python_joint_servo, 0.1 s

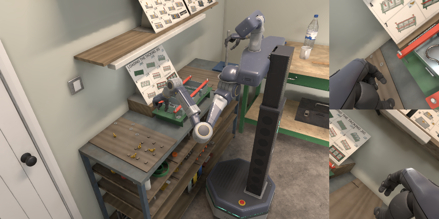R joints 96 53 -21 112 95 -99 -19, 330 -428 308, 47 12 -88, 85 23 48, 30, tips 15 24 125, 24 69 125, 6 69 125, -10 40 66, -21 40 59. L joints 81 66 -64 114 62 -88 19, 442 347 174, -1 0 -100, -100 1 1, 20, tips 15 -22 124, 15 -71 125, 7 -43 74, -10 -40 66, -22 -39 60. Torso joints 578. Base. Camera -314 1350 1038, 49 -66 -57, -83 -55 -7
right.servo_j([1.675, 0.930, -0.364, 1.952, 1.657, -1.735, -0.335])
right.gripper.move(0.030)
right.move_thumb(0.015, 0.024, 0.125)
right.move_index(0.024, 0.069, 0.125)
right.move_middle(0.006, 0.069, 0.125)
right.move_ring(-0.010, 0.040, 0.066)
right.move_little(-0.021, 0.040, 0.059)
left.servo_j([1.414, 1.155, -1.118, 1.990, 1.089, -1.528, 0.336])
left.gripper.move(0.020)
left.move_thumb(0.015, -0.022, 0.124)
left.move_index(0.015, -0.071, 0.125)
left.move_middle(0.007, -0.043, 0.074)
left.move_ring(-0.010, -0.040, 0.066)
left.move_little(-0.022, -0.039, 0.060)
torso.move(0.578)
base.move(0.000, 0.000, 0.000)

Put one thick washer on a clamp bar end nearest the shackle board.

right.move_ring(-0.010, 0.040, 0.065)
right.move_little(-0.021, 0.040, 0.060)
left.gripper.move(0.023)
left.move_thumb(0.015, -0.019, 0.125)
left.move_index(0.015, -0.076, 0.126)
left.move_middle(0.007, -0.044, 0.074)
left.move_little(-0.022, -0.040, 0.059)
